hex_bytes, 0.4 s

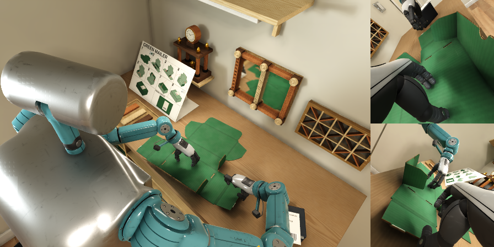R 199 951 521, -19 96 21, -65 -29 70, 29, tips 16 17 107, 16 77 108, 6 44 74. L 5 983 683, 0 100 1, -94 0 33, 56, tips 15 -9 124, 21 -81 125, 4 -79 125. Base. Camera 1000, 0 73 69, 100 0 0

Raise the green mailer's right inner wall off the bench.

7F271B9B7800800800B188008008008008008008008008008008008008008008006F7800800800800800800800800800800800800
